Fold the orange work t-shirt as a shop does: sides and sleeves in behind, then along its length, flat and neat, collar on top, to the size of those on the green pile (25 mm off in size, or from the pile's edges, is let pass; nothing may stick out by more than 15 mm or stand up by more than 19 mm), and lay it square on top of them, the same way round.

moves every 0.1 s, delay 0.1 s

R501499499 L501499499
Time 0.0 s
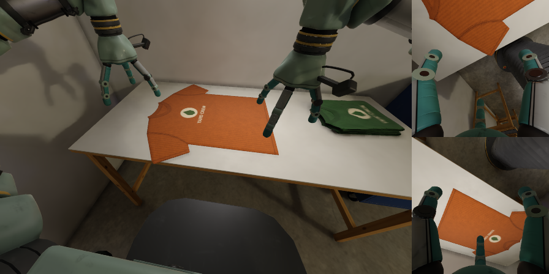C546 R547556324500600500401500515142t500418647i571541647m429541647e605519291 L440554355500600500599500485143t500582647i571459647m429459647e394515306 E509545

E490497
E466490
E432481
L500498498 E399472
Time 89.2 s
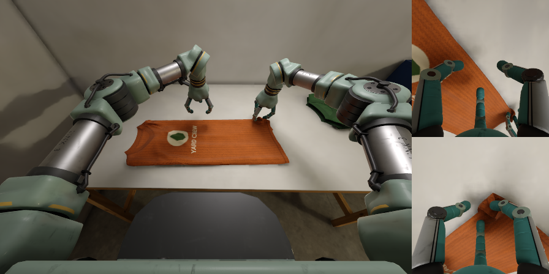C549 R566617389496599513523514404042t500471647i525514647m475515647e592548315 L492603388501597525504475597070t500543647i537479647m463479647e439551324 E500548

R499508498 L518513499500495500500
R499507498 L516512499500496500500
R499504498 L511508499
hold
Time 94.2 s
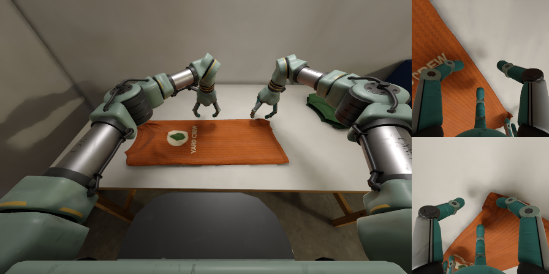C549 R566613391488598514506514401068t500459647i536521647m463521647e592548315 L499608389499597525499475597070t500543647i537479647m463479647e449554324 E500548

R494502498
R497506498
R498508499
R498511499
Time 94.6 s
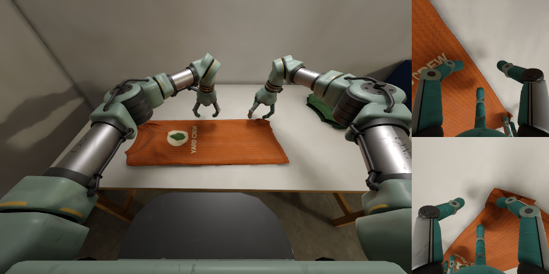C549 R563614391488598514506514401068t500459647i536521647m463521647e591549315 L499608389499597525499475597070t500543647i537479647m463479647e449554324 E500548

R498511499
R499512498
R499509498
R499506498
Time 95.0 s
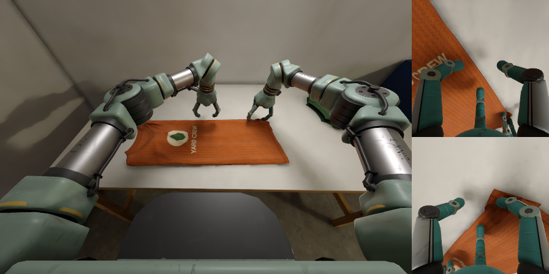C549 R563618392488598514506514401068t500459647i536521647m463521647e590551316 L499609389499597525499475597070t500543647i537479647m463479647e449554324 E500548

R500502498
R501502498
R503502498i501501501
R504501498
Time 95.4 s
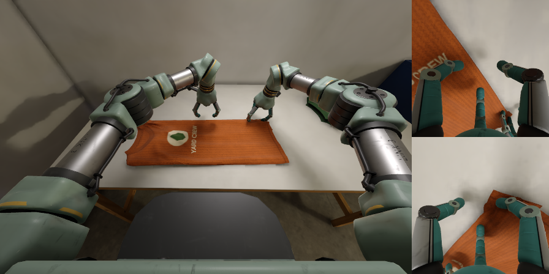C549 R563619392489598514506514401067t500459647i535520646m463521647e590552316 L499608389499597525499475597070t500543647i537479647m463479647e449554324 E500548

R505501497
R505501497i504502501
R506501497i506502502
R506501497
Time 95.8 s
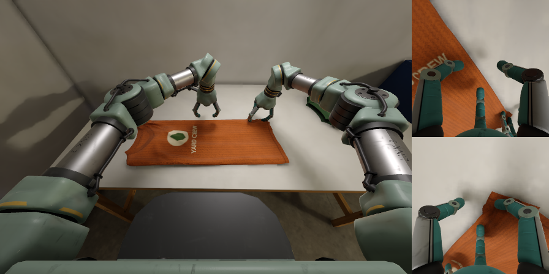C549 R565619391489598514506514401065t500459647i532519646m463521647e591552316 L499609389499597525499475597070t500543647i537479647m463479647e449554324 E500548

R506501497i508503502
R506501497i509504502
R506501497
R506501497i510505502
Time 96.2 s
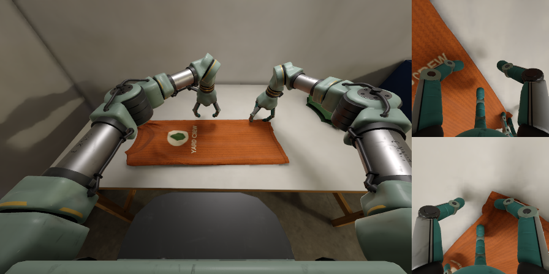C549 R566619391488598514506514401065t500459647i532519646m463521647e592552315 L499608389499597525499475597070t500543647i537479647m463479647e449554324 E500548

R506501497i511505501
R506502497i511505501
R505502497i511505501
hold
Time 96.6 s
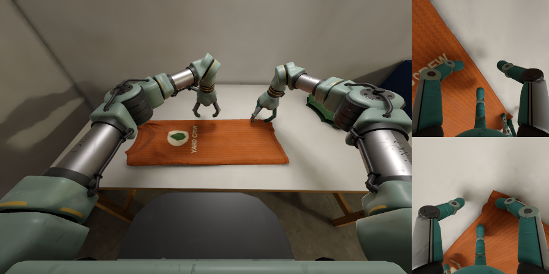C549 R568619391488598514506514401067t500459647i535520646m463521647e593552315 L499608389499597525499475597070t500543647i537479647m463479647e449554324 E500548

hold
Ri510505501
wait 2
R501494497t500498500i510505501m499500500
R501485497
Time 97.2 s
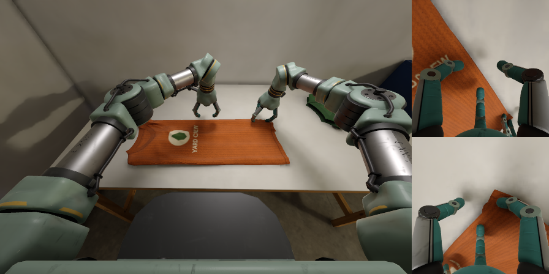C549 R569619391489598514506514401068t500459647i537521646m463521647e593552315 L499608389499597525499475597070t500543647i537479647m463479647e449554324 E500548

R500478496
R498474496
R496477494500503500500i495497500
R494481493499506499500i492496500
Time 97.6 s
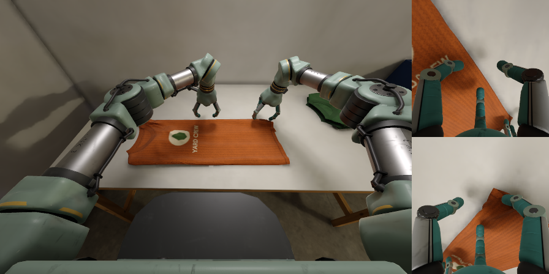C549 R569613390488598514506515401076t500457647i546526647m463521647e594549313 L499609389499597525499475597070t500543647i537479647m463479647e449554324 E500548

R492485490497509499500
R489486487497511498500
R484488482496512498500
R481488478496513498500
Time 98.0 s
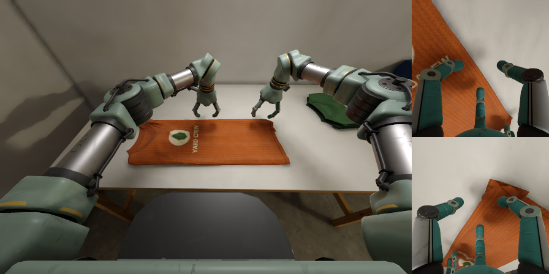C549 R566609387491599512496512401071t500457647i538522647m463521647e595545313 L499608389499597525499475597070t500543647i537479647m463479647e449554324 E500548

R477489474496513498500
R475489472496513498500
R471490469496514498500
R469491467496514498500
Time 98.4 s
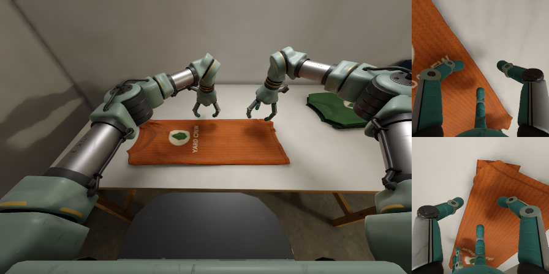C549 R559605379495599509482508402071t500457647i538522647m463521647e596541312 L499608389499597525499475597070t500543647i537479647m463479647e449554324 E500548

R467492464495514499500
R466493464495514499500
R467494464495515498500
R467496465496515498500
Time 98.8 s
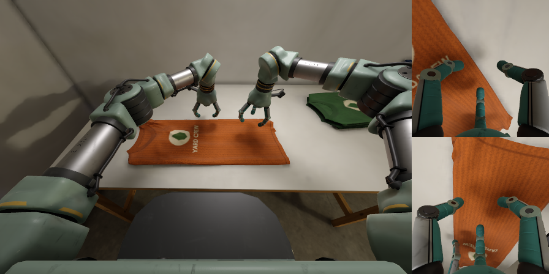C549 R549603368497600504466503406071t500457647i538522647m463521647e596539311 L499608389499597525499475597070t500543647i537479647m463479647e449554324 E500548

R468497466496515498500
R469498468497514499500
R471498470498514500500e492507505
R472500471499513500500
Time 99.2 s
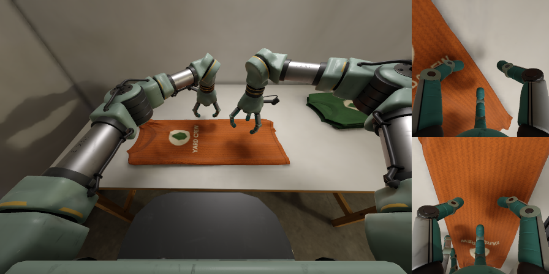C549 R539603357500600501451501413071t500457647i538522647m463521647e594537313 L499609389499597525499475597070t500543647i537479647m463479647e449554324 E500548

R472501472499513500500
R472501472499513500500
R472501473500513500500
R473503473500512500500
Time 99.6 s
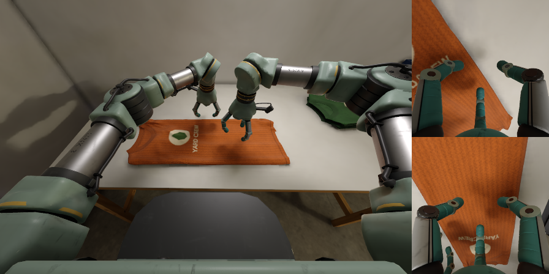C549 R530603348500600500438500421071t500457647i538522647m463521647e592539314 L499608389499597525499475597070t500543647i537479647m463479647e449554324 E500548

R473504474500512500500
R474504475500511500500
R474505476500511500500
R475505477500511500500
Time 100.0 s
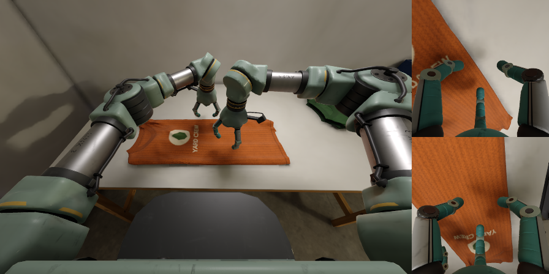C549 R521604340500600500428500430071t500457647i538522647m463521647e588541316 L499608389499597525499475597070t500543647i537479647m463479647e449554324 E500548

R476506478500511500500
R477506478500510500500
R479506479500510500500
R480506481500509501500
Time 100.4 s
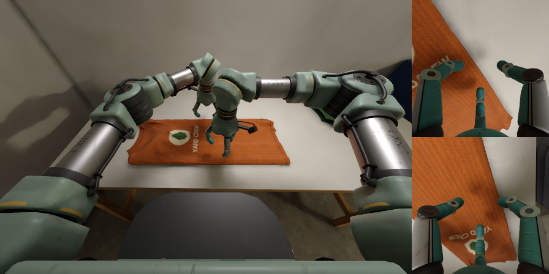C549 R514607333500600500420500440071t500457647i538522647m463521647e583544319 L499608389499597525499475597070t500543647i537479647m463479647e449554324 E500548

R481506483500508501500
R483506484500507500500
R488504488500505500500
hold
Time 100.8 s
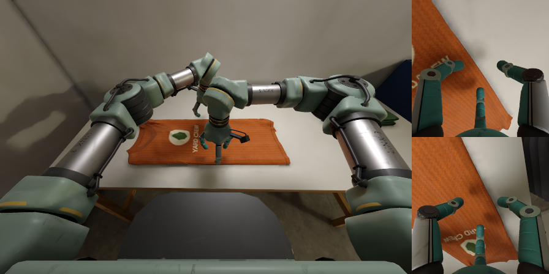C549 R508609328500600500415500447071t500457647i538522647m463521647e578547320 L499608389499597525499475597070t500543647i537479647m463479647e449554324 E500548

hold
R499499499
hold
hold
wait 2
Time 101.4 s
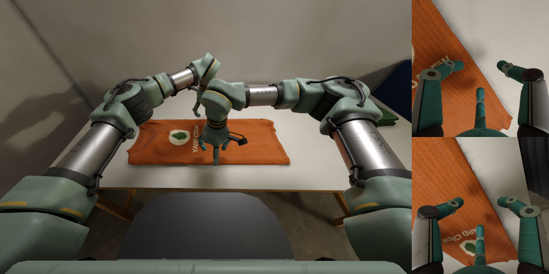C549 R507610327500600500414500449071t500457647i538522647m463521647e576548321 L499608389499597525499475597070t500543647i537479647m463479647e449554324 E500548

hold
R499499500
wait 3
R498500496 L500500499
R497501492 L501502499
R495502489 L502504499
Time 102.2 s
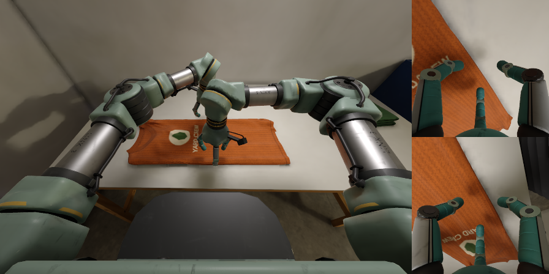C549 R506610327500600500414500449071t500457647i538522647m463521647e576548321 L499608389499597525499475597070t500543647i537479647m463479647e449554324 E500548

R494502489 L502506499
R493503489 L502506500
R493504488 L502507500
R493506488500501500500 L502507500
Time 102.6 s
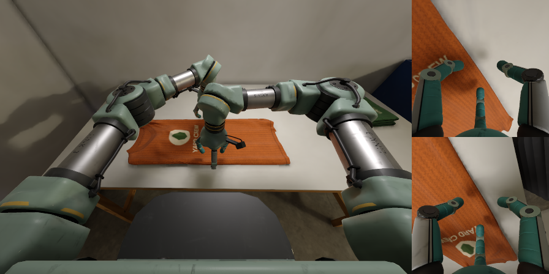C549 R505611324500600500414500448071t500457647i538522647m463521647e574549321 L500610389499597525499475597070t500543647i537479647m463479647e450555324 E500548

R494507489 L502507499
R495507491 L502508499501501500500
R496507492 L501508499
R497508494 L500508499
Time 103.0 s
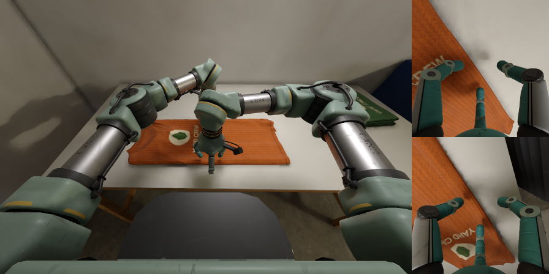C549 R503613321500600500414500449071t500457647i538522647m463521647e572551322 L501613389499597525499475597070t500543647i537479647m463479647e452557324 E500548

R498509496 L500508499
R499509498 L500508498
R499509499 L500508498
R500510499 L499507498
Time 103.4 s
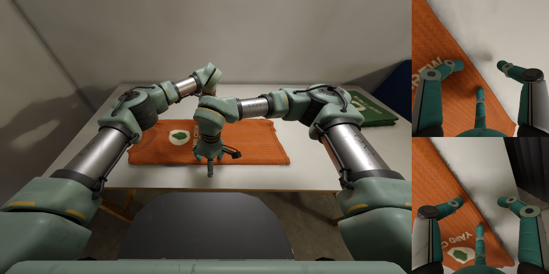C549 R502616319500600500414500449071t500457647i538522647m463521647e572554322 L501616390499597526500474597070t500543647i537479647m463479647e452559324 E500548

R500510499 L499507498
R500509499 L499506498
R500508499 L499505499
hold
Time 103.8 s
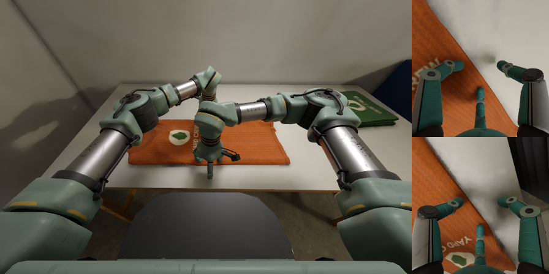C549 R502620320500600500414500449071t500457647i538522647m463521647e572556322 L501619389499597526500474597070t500543647i537479647m463479647e452561324 E500548

R500503499m500501500 Lm500499500
Rt500501499i499500499
Lm500499500
L499502499500500500500
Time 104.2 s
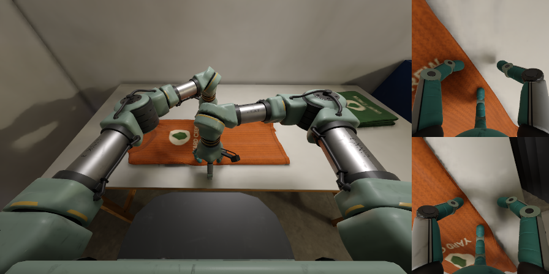C549 R502621320499600501414500449070t500457646i537522646m463521646e572557322 L501619390500597526500474597070t500543647i537479647m463479646e452561324 E500548

Li500499500m499498500
L499503499
R500503499 L499504499
Rt500502500i497498500m503498500 Lt500497500i497501500m503501500
Rt500507500i491495499m509495499 L500504498t500493499i492504499m508504499
Rt500511498i486492497m514492497 Lt500498499i498501500m502500500
R500503499t500512498i487492497m514492497 Lt500501500i500499501m500499501
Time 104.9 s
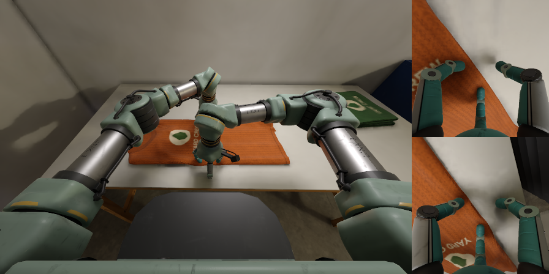C548 R502621320499600501414500449062t500460646i532519646m466519646e572557323 L501620390500597526499474597062t500539646i534481646m466481645e452561324 E500548

Rt500508499i493496499m509495499
Ri498499500m503498500 Li502497502m498497502
Rt500502501i501500501m501500501 L499503498t500499500i500499501m500499501
R500501499t500499501i503502501m498501501 Li501498501m499498501
Rt500495501i508504502m494504502 L499504498m499498501
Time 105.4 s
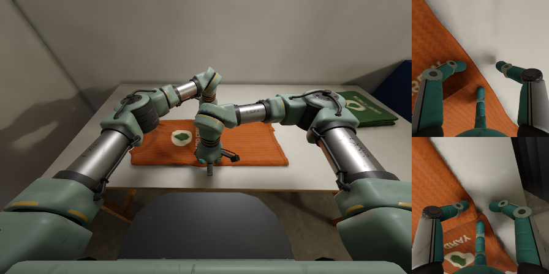C549 R502621320500600501414500449042t500468645i524514644m476514644e571557323 L501619390500597526500474597063t500540647i534481646m466481646e452561324 E500548

Rt500493501i510506502m491505502
Rt500492501m490506502 Li501497501
Rt500493502m490506502 Lm498497502
R500502500t500494502m491505502
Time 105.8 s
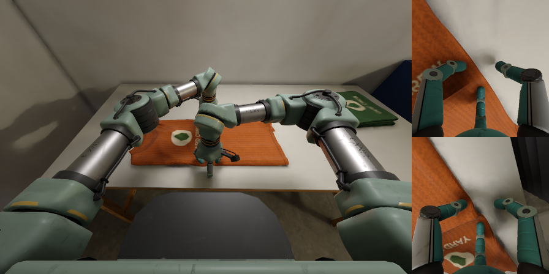C548 R502621320500600501414500449057t500463645i533519647m470517645e571557323 L501620390500597526500474597062t500540647i534482646m466482646e452561324 E500548

Rt500495502m492505502 Li501496501m498496502
Rt500498501i499499500m497502501 Li500498501m500498501
R500503500t500503500i494497499m505497500 L499504498t500496499i495502499m505502499
Rt500507498i490494497m510494498 Lt500498500i499500500m501499500
R500503500t500507498m510494498 L499504498t500497500i495501499m505502499
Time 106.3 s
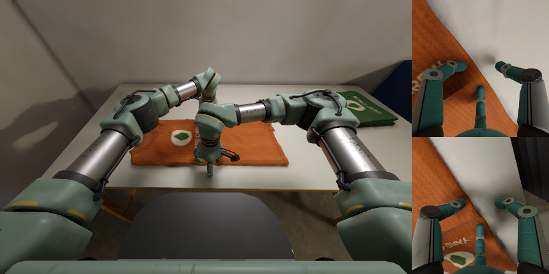C548 R502621321500600501414500449060t500462647i532519646m466519646e572557323 L502619390500597526500474597061t500539646i534482647m467482647e452561324 E500548

Rt500505499i495497499m506496499 Lt500500501i500498501m499498501
Ri500500501m502499501 Lm499497501
Rt500501501m500500501 Lt500498499i498499500m502499500
R500502499t500499501i503502501m498502501 L499504498t500494499i493502499m507502499
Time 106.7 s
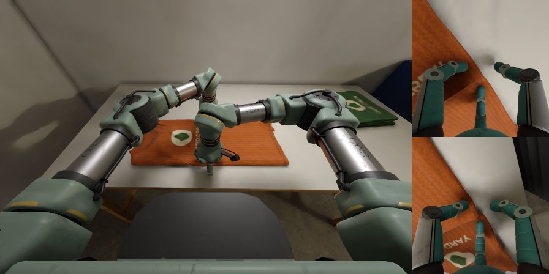C549 R502621321500600501414500449045t500467645i525514645m474515645e572557323 L501620389500597526500474597057t500537647i532483646m468483646e452561324 E500548

R500502500t500499501i504502501m497502501 Lt500498499i498500500m502499500
Rt500498501i504502501m496502502 L499503497t500495499i493503499m507503499
Rm495503502 Lt500499500i499499501m501499501
Rt500498502 Lt500495499i494502499m506502499
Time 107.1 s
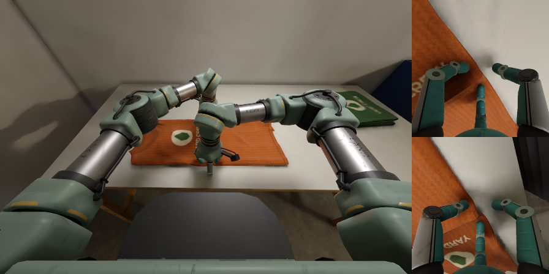C548 R502621321500600501414500449048t500467646i529516646m474515645e571557323 L501620389500597526500474597048t500532645i528485645m472486645e451562324 E500548

Rm494503502 Lt500503501i502497502m497496502
Rt500498501m497502502 Lt500502501i501497501m499497501
R500503500t500502500i495497499m504498500 Lt500502501i502497502m498497502
R500503501499500500500t500506498i490494497m509495498 L499503498t500498500i500499501m500498501
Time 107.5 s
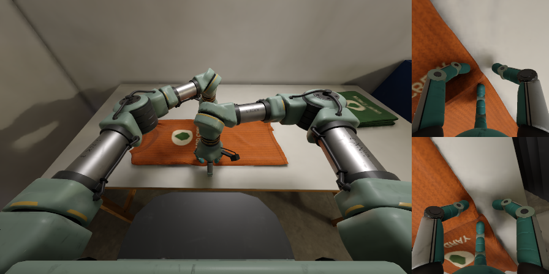C548 R502621321500600501414500449049t500468646i529517646m473516646e571557323 L501620389500597526500474597047t500533646i527486645m473486645e451562324 E500548

Rt500512497i484491495m515491495 Lt500497499i497501500m503501500
R500503500t500512496i485492494m515491494 L499503497t500498500i500499501m500499501
Rt500508498i492496498m509495497 Lt500497500i496501500m504501500
Rt500502500i499500501m501499501 Lt500500501i500498501m499498501
